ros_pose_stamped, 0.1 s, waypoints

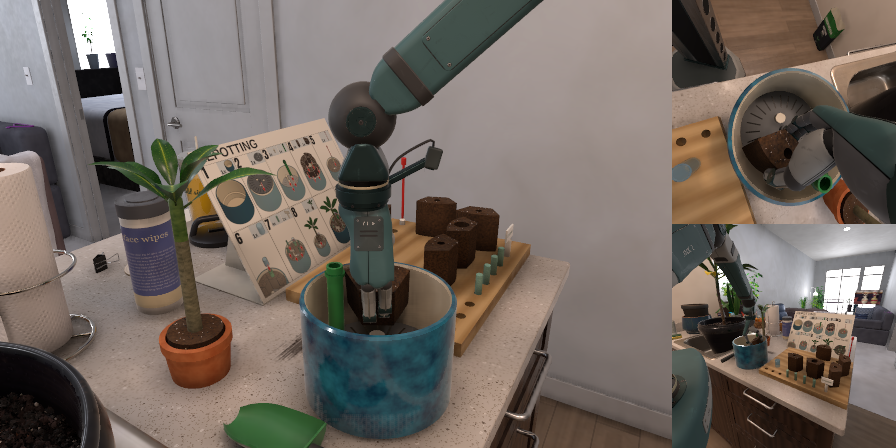R 400 432 1041, 50 -34 -80, -66 44 -60, 45, tips 15 18 124, 23 78 125, 6 78 125. Base. Camera -84 759 1358, 82 -45 -36, -49 -87 -3
pose: {position: {x: 0.4002, y: 0.4323, z: 1.0406}, orientation: {x: -0.446, y: 0.837, z: -0.281, w: 0.148}}
gripper: {position: 0.0447}
thumb: {thumb_x: 0.0150, thumb_y: 0.0181, thumb_z: 0.1239}
index: {index_x: 0.0232, index_y: 0.0777, index_z: 0.1251}
middle: {middle_x: 0.0064, middle_y: 0.0778, middle_z: 0.1248}
base: {forward: 0.0000, left: 0.0000, turn_left: 0.000}

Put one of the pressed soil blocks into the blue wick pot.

pose: {position: {x: 0.3998, y: 0.4322, z: 1.0265}, orientation: {x: -0.448, y: 0.836, z: -0.280, w: 0.150}}
gripper: {position: 0.0303}
thumb: {thumb_x: 0.0160, thumb_y: 0.0297, thumb_z: 0.1219}
index: {index_x: 0.0226, index_y: 0.0708, index_z: 0.1241}
middle: {middle_x: 0.0063, middle_y: 0.0719, middle_z: 0.1236}
